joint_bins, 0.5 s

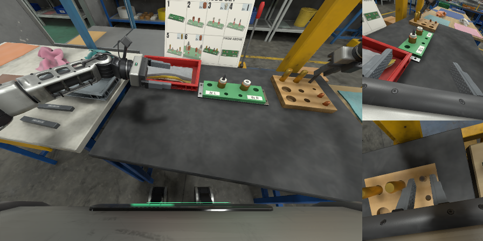R joints 90 59 -93 39 -82 60 -12, 578 -604 900, 46 -8 -88, -17 -99 0, 28. L joints 68 46 -78 86 -27 46 -86, 504 51 938, 7 -98 -21, -100 -7 0, 110. Torso joints 342. Base. Head 0 55. Camera 112 0 1205, 58 0 -82, 0 -100 0

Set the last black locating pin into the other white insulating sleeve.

126 127 128 126 129 127 127 64 128 128 128 128 128 128 128 255 128 128 128 128 128 128
